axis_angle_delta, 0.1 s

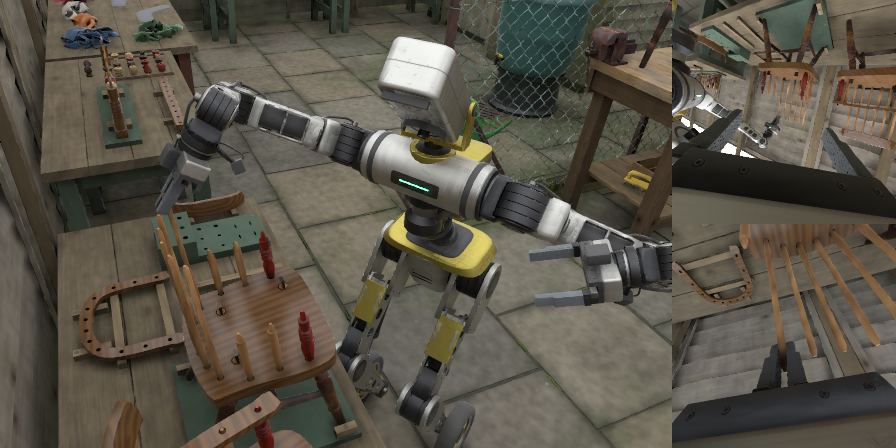R 551 -287 522, 48 -29 -83, 52 86 1, 9. L 254 328 474, 38 -86 -34, 91 41 0, 110. Base. Camera 1049 451 1089, -67 -47 -58, -59 81 3

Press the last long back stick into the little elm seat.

right position: -0.1 0.1 -1.4; rotation: 0.46 0.87 0.16 0.1; gripper: 0.0
left position: 0.0 0.0 0.0
base: 0.0 0.0 0.0
